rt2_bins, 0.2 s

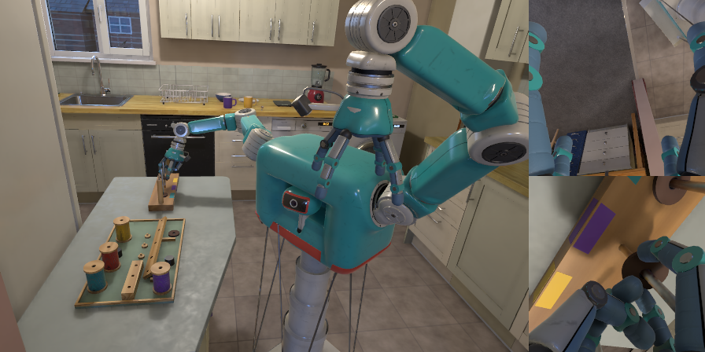R 187 -722 83, 36 4 -93, 75 -61 26, 0, tips 0 24 81, 31 0 124, 0 31 124, 14 0 98. L 373 339 504, 0 0 -100, 0 -100 0, 126, tips 0 73 123, 73 0 123, 0 -73 123, -73 0 123. Base. Camera 783 601 703, -61 -69 -39, -76 64 5

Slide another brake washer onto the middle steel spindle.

0 127 130 109 128 127 128 255 128 128 128 128 128 128 128 128 128 128 128 128 128 128 128 128 128 128 0 128 128 128 128 128 128 128 128 128 128 128 128 128 128 128
